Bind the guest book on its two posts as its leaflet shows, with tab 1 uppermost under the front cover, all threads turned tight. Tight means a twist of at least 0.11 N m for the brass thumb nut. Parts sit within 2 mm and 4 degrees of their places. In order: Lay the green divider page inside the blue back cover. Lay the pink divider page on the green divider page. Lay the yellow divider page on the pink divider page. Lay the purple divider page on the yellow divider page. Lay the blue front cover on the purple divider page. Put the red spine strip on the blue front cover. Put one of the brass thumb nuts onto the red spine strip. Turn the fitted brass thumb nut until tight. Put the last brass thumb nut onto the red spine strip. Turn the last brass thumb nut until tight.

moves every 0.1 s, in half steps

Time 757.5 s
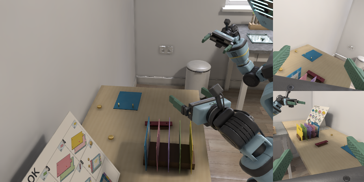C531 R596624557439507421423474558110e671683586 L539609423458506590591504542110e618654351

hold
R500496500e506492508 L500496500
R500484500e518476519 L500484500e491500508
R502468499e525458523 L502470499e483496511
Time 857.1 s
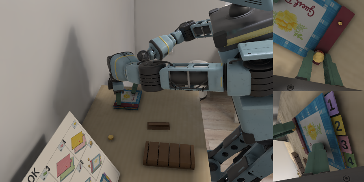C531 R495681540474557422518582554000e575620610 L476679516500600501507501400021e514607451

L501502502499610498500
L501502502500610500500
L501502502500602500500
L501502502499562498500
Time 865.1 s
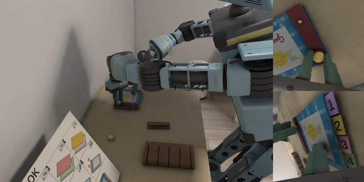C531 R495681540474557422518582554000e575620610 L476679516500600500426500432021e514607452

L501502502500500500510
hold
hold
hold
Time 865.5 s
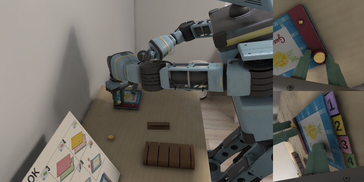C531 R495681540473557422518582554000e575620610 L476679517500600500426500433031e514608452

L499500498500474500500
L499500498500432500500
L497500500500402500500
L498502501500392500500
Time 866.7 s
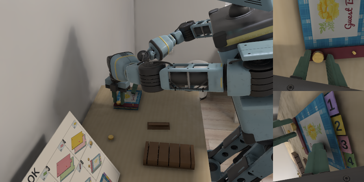C531 R495681540473557422518582554000e575620610 L476679516500600501594500465031e514608451

L498502501500390500500
L501502502500392500500
L500500500498392501500e498492501
L499500498498392501500
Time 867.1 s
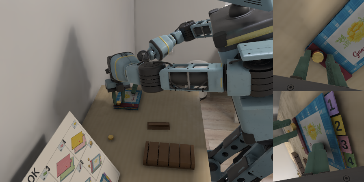C531 R495681540473557422518582554000e575620610 L476679516500600501593500535031e514608451

L498500501500392500500
L500500500500392500500
L500500500500392500500
L500500500500392500500
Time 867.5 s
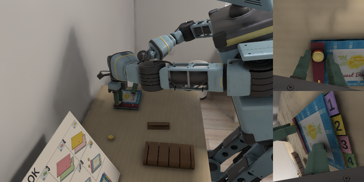C531 R495681540473557422518582554000e575620610 L476679516500600500530500596031e514607451

L498502501500390500500
L498502501500390500500
L500500500500392500500
L499500498500392500500
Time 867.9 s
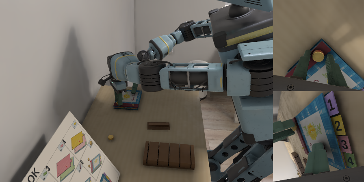C531 R495681540473557422518582554000e575620610 L476679517500600500460500591031e514608451

L498500501500392500500
L500502500500392500500
L500500500500392500500
L500500500500392500500
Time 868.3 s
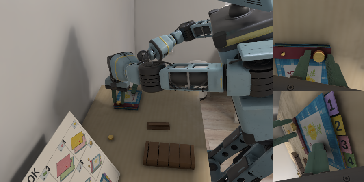C531 R495681540473557422518582554000e575620610 L476679516500600500406500534031e514608451

L498500501500416500500
L500502500500458500500
hold
hold
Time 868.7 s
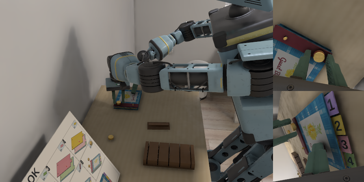C531 R495681540473557422518582554000e575620610 L476679516500600500401500486031e514608451

L498500501499500498469
hold
hold
hold
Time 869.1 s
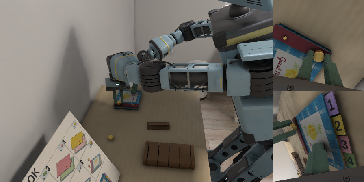C531 R495681540473557422518582554000e575620610 L476679516500600500401500486021e514608452

L500500500502524499500
L500500500502568499500
L500502500500598500500
L500502500500604500500
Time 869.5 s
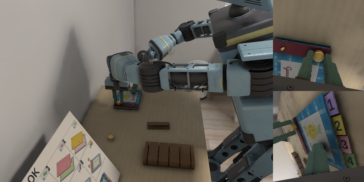C531 R495681540473557422518582554000e575620610 L476679516500600500404500528021e514608452

L500502500500606500500
L500502500500606500500
L500502500500606500500
L498502501500606500500
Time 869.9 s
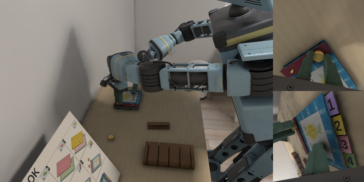C531 R495681540473557422518582554000e575620610 L476679516500600500453500588021e514608451

L498502501500606500500
L498502501500608500500
L498502501500606500500
L498502501500606500500
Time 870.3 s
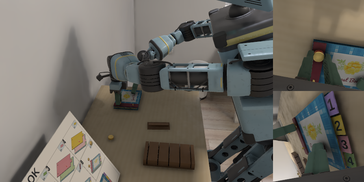C531 R495681540473557422518582554000e575620610 L476679516500600500530500595021e514608451

L498502501500606500500
L500502503500608500500
L500502503500608500500
L500502503500606500500
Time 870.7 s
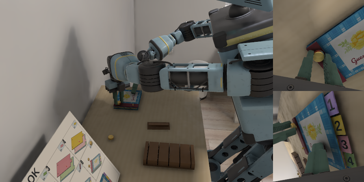C531 R495681540473557422518582554000e575620610 L476679516500600500589500545021e514608451

L500502503500606500500
L500502503500606500500
L500502503500608500500
L500502503500608500500
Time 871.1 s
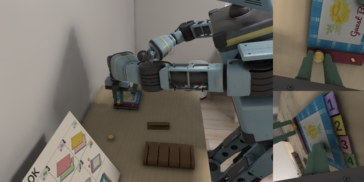C531 R495681540473557422518582554000e575620610 L476679516499600501595501468021e514607451

L500502500499608498500
L500502500499608498500
L500502500500608500500
L500502500502608499500
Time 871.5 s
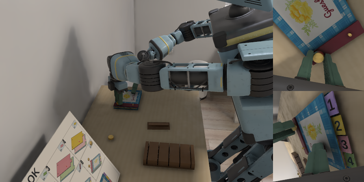C531 R495681540473557422518582554000e575620610 L476679517500600501544501410022e514607451

L497502500500608500500
L498502501500608500500
L498502501500608500500
L500502500500610500500
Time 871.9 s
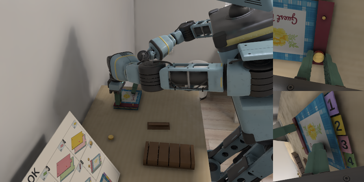C531 R495681540473557422518582554000e575620610 L476679516500600501466501406022e514608451

L501502502500584500500
L498502501500542500500
hold
hold
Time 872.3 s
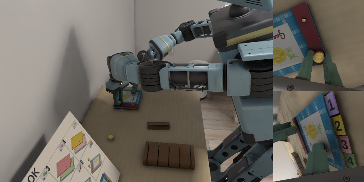C531 R495681540473557422518582554000e575620610 L476679516500600501434501425021e514608451

L501502502500502500510
hold
hold
hold
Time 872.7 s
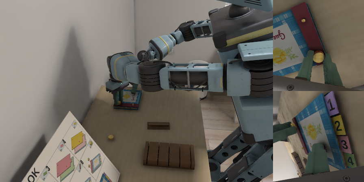C531 R495681540473557422518582554000e575620610 L476679516500600501433500426021e514607451

hold
hold
hold
L497500500
L497500500500492500500
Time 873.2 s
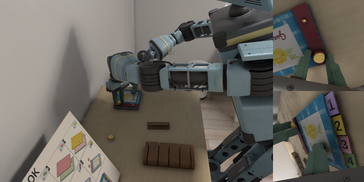C531 R495681540473557422518582554000e575620610 L476679517500600501433500426031e514608451

L500500500500460500500
L500500500500424500500
L497500500500408500500
L497500500500404500500
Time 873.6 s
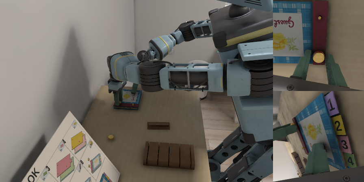C531 R495681540473557422518582554000e575620610 L476679516500600501474501403031e514608451

L500500500500406500500
L500502500500406500500
L500502500502404499500
L498500501502404499500
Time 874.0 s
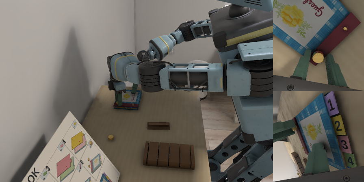C531 R495681540473557422518582554000e575620610 L476679516500600501543501410031e514608451

L498500501500404500500
L498500501500412500500
L500500500500444500500
hold
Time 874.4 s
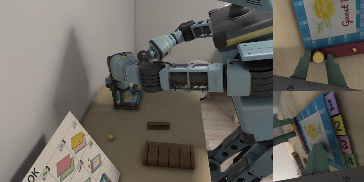C531 R495681540473557422518582554000e575620610 L476679516500600501586500450031e514608451

hold
L498500501500500500469
hold
hold
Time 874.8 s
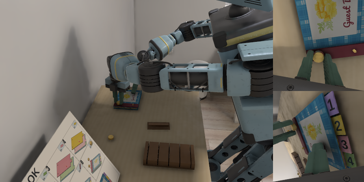C531 R495681540473557422518582554000e575620610 L476679516500600501587500451021e514608451

L500502500
L500502500500506500500
L500502500500534500500
L500502500500564500500
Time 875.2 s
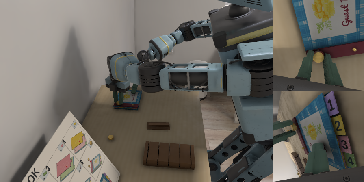C531 R495681540473557422518582554000e575620610 L476679516500600501582501442021e514608451

L500502500500578500500
L500500500500576500500
L500500500500548500500
L500500500499518498500
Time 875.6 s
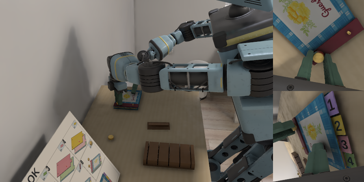C531 R495681540473557422518582554000e575620610 L476679516500600501546501411022e513608451

hold
L498500501500502500500
hold
L498500501500502500515
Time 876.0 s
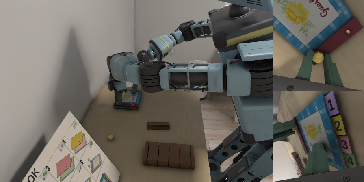C531 R495681539473557422518582554000e575620610 L476679516500600501544501410022e514608451

hold
L500502500500500500500
hold
L499498498500498500500
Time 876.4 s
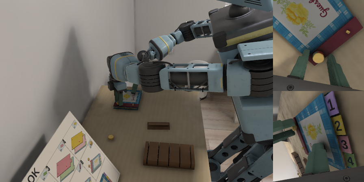C531 R495681539473557422518582554000e575620610 L476679516500600501544501410036e514608451

L497484500500492500500
L499468498500482500514
L499452490500456500500
L497442474500432500500e479460463
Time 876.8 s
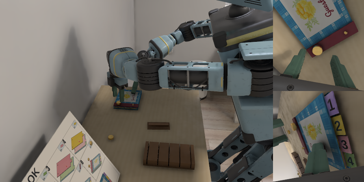C531 R495681539473557422518582554000e575620610 L476671515500600501564501424050e512604448

L492456444500418500500
L489478415499410498500
L487494394499406498500
L486498389500408500500
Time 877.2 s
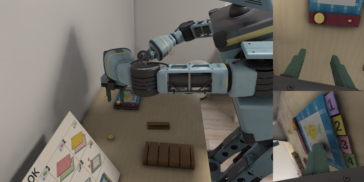C531 R495681539473557422518582554000e575620610 L474666496499600501598501480050e506599430

L487500388500408500500
L488498390499408498500
L487496391499408498500
L487500394500406500500e509490409
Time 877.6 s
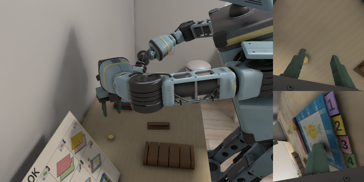C531 R495681539473557422518582554000e575620610 L471665472499600500588500547050e506598407

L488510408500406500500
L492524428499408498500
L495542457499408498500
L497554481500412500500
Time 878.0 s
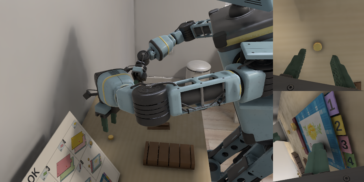C531 R495681539473557422518582554000e575620610 L470672459500600500538500592050e509599395

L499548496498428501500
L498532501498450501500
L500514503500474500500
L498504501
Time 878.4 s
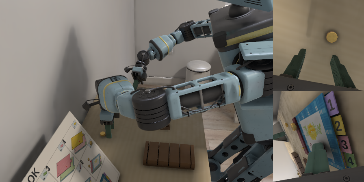C531 R495681539473557422518582554000e575620610 L470678458500600500508500600050e509603395

hold
hold
L500486500500494500500
L498474501500484500500
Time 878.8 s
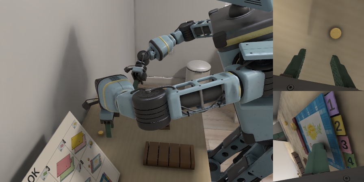C531 R495681539473557422518582554000e575620610 L470675458500600500504500600050e509603395

L490466506500464500500e495478509
L479470515500442500500
L459492529500430500500
L447520539500428500500
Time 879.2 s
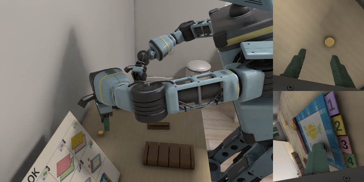C531 R495681539473557422518582554000e575620610 L465671461500600500468500595050e508600400

L457534533498440501500
L476534518498458501500
L491522505500478500500
hold
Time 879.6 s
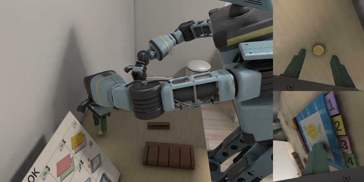C531 R495681539473557422518582554000e575620610 L459677466500600500438501579050e507604409

hold
hold
L497510500
L497520500
L500528500501500502500
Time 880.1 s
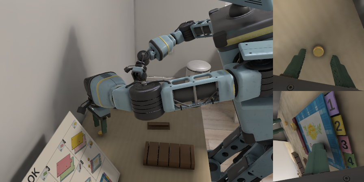C531 R495681539473557422518582554000e575620610 L459679466500600500438500579050e507606409

L497528500
L499524498
L500516500
L498508501
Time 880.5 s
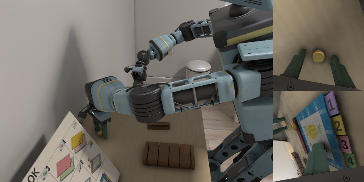C531 R495681539473557422518582554000e575620610 L459684466500600500438500579050e507608409

hold
hold
hold
L500500500500500500460
L500500500500500500460
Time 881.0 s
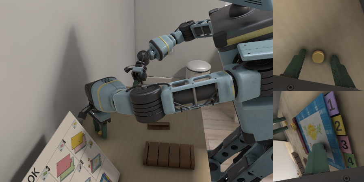C531 R495681539473557422518582554000e575620610 L459685466500600500438499579045e507608410

L500500500500500500460
L498500501500500500469
hold
hold
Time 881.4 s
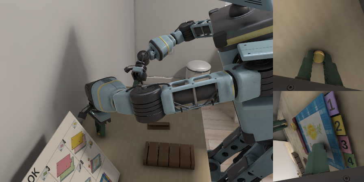C531 R495681539473557422518582554000e575620610 L459685466499600500438499579021e507608410

L500496500
L500484500500498500500
L501464502500492500500
L502446506500486500500
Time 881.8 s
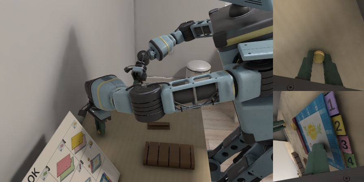C531 R495681539473557422518582554000e575620610 L459681466499600500436499577021e507606409

L513442518499482498500
L528450537499480498500
L543468558500478500500
L552480571500478500500
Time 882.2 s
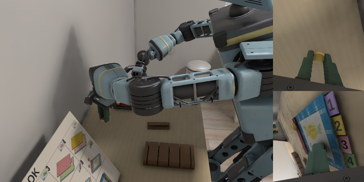C531 R495681539473557422518582554000e575620610 L463671471499600500427500568021e506601410

L558488582500478500500e497490547
L561490585500478500500
L561490585500478500500
L559490583502478499500
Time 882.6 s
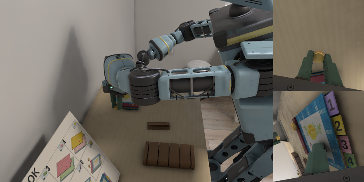C531 R495681539473557422518582554000e575620610 L477667491499600500416500554021e506600421

L559488583502478499500
L558488582500478500500
L553496576500478500500
L543508563500478500500
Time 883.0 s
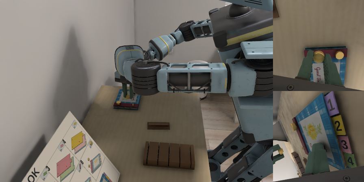C531 R495681539473557422518582554000e575620610 L489665507500600500409500541021e508600435

L529524544500478500500
L514536522500478500500
L502540509500480500500
L500530503501486502500
